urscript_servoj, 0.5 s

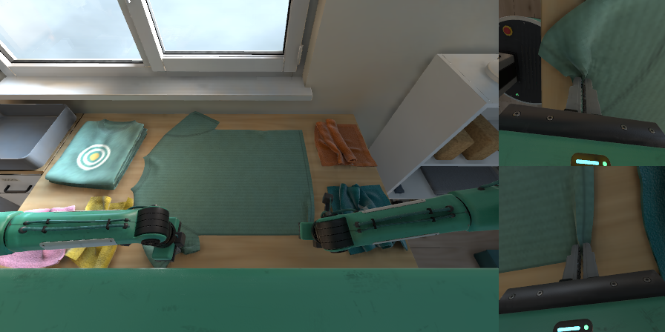R joints 60 50 -115 131 20 -74 102, 361 -202 767, 35 0 -94, -1 -100 0, 5. L joints 46 58 -96 131 42 -75 171, 304 229 764, 0 0 -100, 100 -1 0, 4. Torso joints 681. Base. Head 0 54. Camera 125 0 1462, 58 0 -81, 0 -100 0
servoj([1.0466, 0.8762, -2.0117, 2.2870, 0.3434, -1.2862, 1.7739]) # right
rq_move(243) # right
servoj([0.8024, 1.0086, -1.6743, 2.2928, 0.7366, -1.3172, 2.9838]) # left
rq_move(246) # left
set_torso([0.681])
set_base([0.000, 0.000, 0.0000])
set_head([-0.0004, 0.9481])

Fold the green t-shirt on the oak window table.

servoj([1.0416, 0.8631, -2.0073, 2.2789, 0.3473, -1.2879, 1.7771]) # right
rq_move(240) # right
servoj([0.8008, 1.0078, -1.6715, 2.2840, 0.7292, -1.3085, 2.9798]) # left
rq_move(255) # left
set_base([0.000, 0.000, 0.0002])
